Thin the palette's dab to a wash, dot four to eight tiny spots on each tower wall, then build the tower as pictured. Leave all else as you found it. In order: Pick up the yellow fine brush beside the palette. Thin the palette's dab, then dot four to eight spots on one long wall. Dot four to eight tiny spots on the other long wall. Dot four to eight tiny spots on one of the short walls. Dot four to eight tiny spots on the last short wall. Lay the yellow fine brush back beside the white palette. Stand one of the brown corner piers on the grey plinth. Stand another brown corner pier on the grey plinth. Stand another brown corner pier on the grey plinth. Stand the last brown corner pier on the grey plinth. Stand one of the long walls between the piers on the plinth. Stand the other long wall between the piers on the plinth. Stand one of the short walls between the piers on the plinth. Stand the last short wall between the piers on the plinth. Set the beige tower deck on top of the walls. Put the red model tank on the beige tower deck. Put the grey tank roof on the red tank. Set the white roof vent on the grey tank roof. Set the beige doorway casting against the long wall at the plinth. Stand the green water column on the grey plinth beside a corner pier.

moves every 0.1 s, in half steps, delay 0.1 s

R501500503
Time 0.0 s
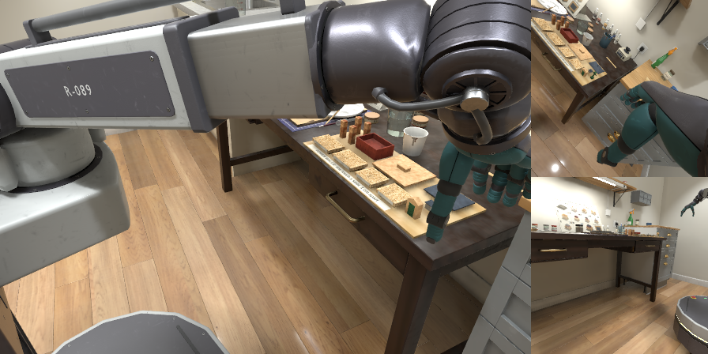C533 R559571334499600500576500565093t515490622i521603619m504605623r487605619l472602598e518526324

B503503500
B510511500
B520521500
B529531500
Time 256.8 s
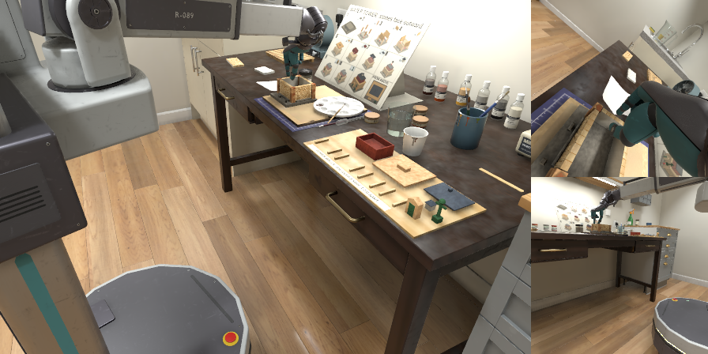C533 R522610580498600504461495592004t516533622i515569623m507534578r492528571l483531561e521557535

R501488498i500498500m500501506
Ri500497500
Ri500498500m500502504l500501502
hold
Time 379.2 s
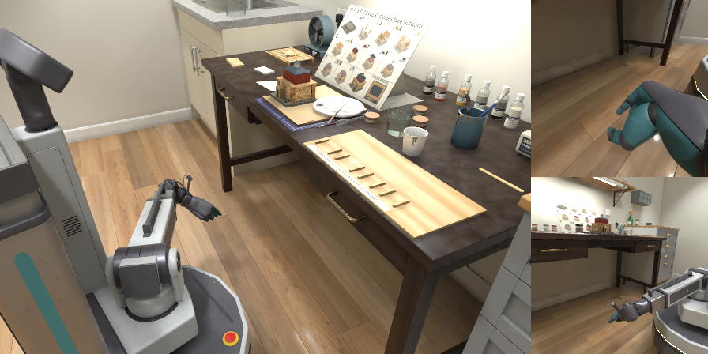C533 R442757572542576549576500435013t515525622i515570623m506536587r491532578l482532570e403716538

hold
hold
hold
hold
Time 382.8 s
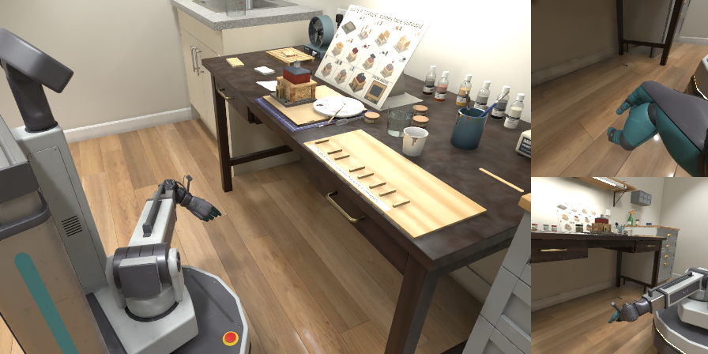C533 R442757572542576549576500435013t515525622i515570623m506536587r491532578l482532570e403716538

hold
hold
hold
hold
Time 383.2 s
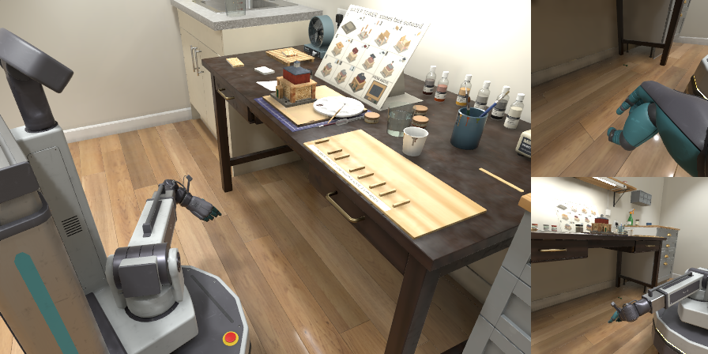C533 R442757572542576549576500435013t515525622i515570623m506536587r491532578l482532570e403716538

hold
hold
hold
hold
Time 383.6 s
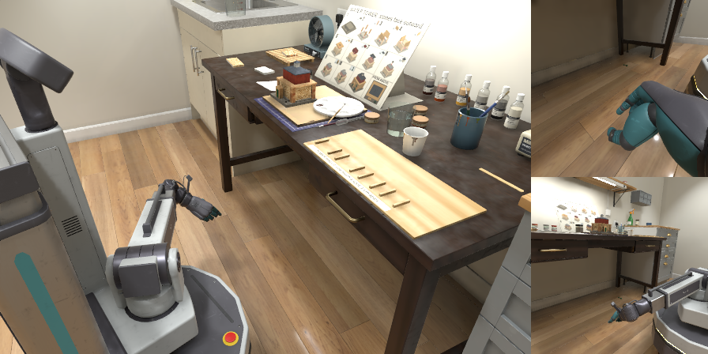C533 R442757572542576549576500435013t515525622i515570623m506536587r491532578l482532570e403716538

hold
hold
hold
hold
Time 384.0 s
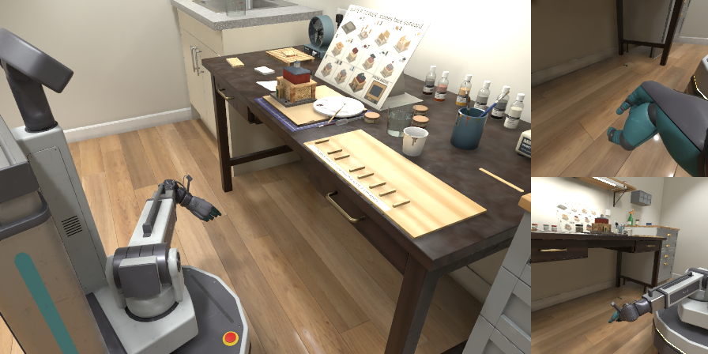C533 R442757572542576549576500435013t515525622i515570623m506536587r491532578l482532570e403716538

hold
hold
hold
hold
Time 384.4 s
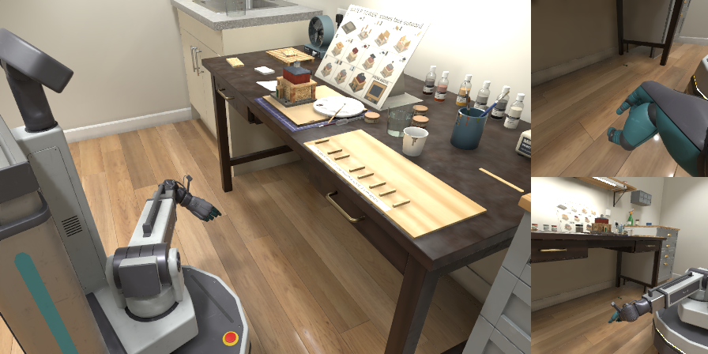C533 R442757572542576549576500435013t515525622i515570623m506536587r491532578l482532570e403716538

hold
R513504499496502500500
R528508496493502501500
R550514495488504502500
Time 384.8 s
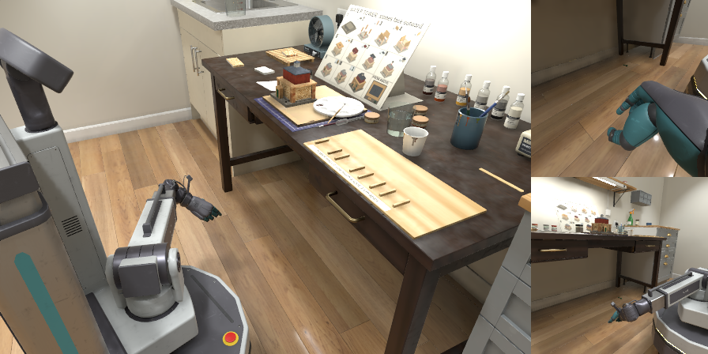C533 R443757571542577548576499435013t515525622i515570623m506536587r491532578l482532570e403716538

R569518490482508501500
R589524485477510503500
R601528482474510504500
R605528477474510506500
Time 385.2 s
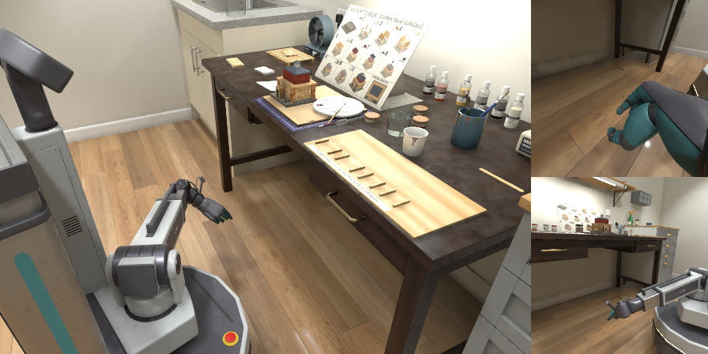C533 R456761569543583537573492432013t515525622i515570623m506536587r491532578l482532570e415719542

R605528472473510508500
R603530467475512509500
R602530463475512509500
R600528457476510511500
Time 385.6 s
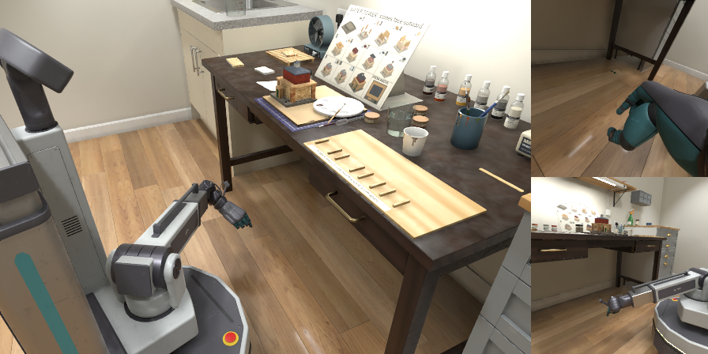C533 R478768563540590517569483429013t515525622i515570623m506536587r491532578l482532570e435723547

R599528455476510511500
R596528451477510514500
R594530446479510515500
R592530441479512515500
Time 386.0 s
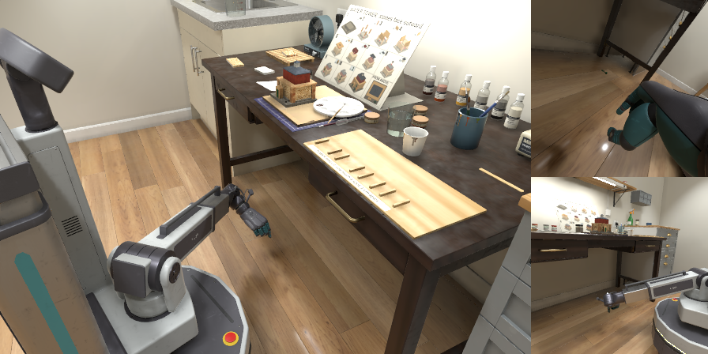C533 R499774553532595498565477428013t515525622i515570623m506536587r491532578l482532570e456727548

R589528438478512517500
R588528435480510518500
R586528430482510518500
R580528427483510519500
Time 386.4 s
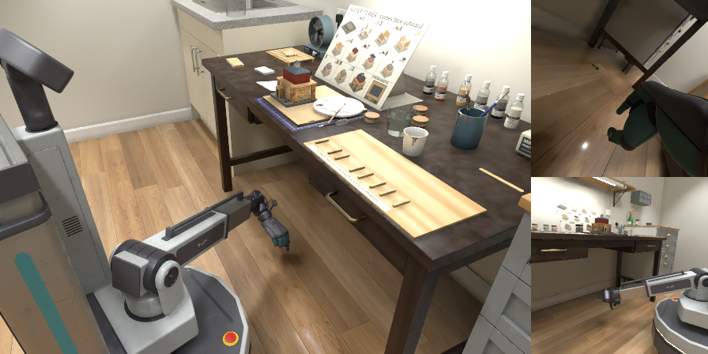C533 R518781540519596481562474427013t515525622i515570623m506536587r491532578l482532570e478732545

R578528422483510521500
R575528419484510522500
R572528417486510522500
R567526413488510523500
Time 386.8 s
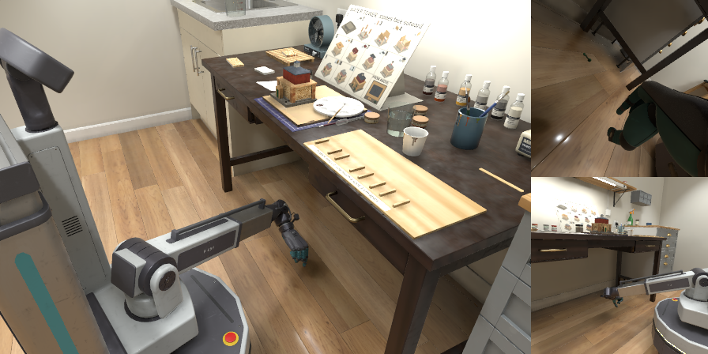C533 R534786523502595469561474425013t515525622i515570623m506536587r491532578l482532570e499737537

R566526410488510523500
R562526409490510524500
R556528407490510524500
R552528401492510525500
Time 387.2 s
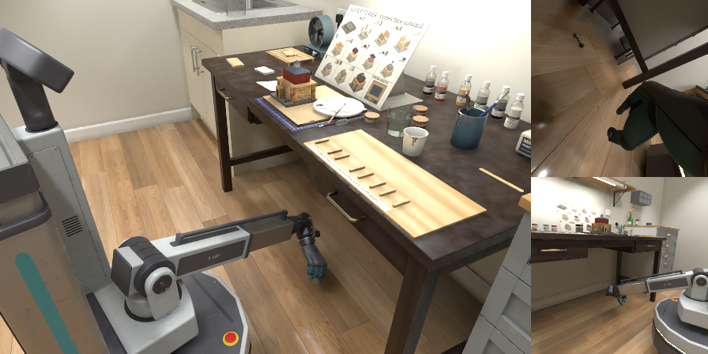C533 R547792504483591462559479422013t515525622i515570623m506536587r491532578l482532570e519742525

R550526402494510526500
R546524400495512526500
R541526396495512526500
R536526394497510527500
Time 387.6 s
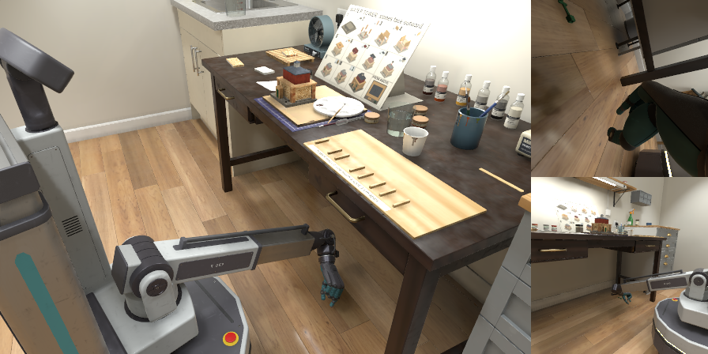C533 R557797483463584460556486418013t515525622i515570623m506536587r491532578l482532570e538748510

R532524397497510527500
R527522405499508523500
R521520418500508520500
R514514441501506513500
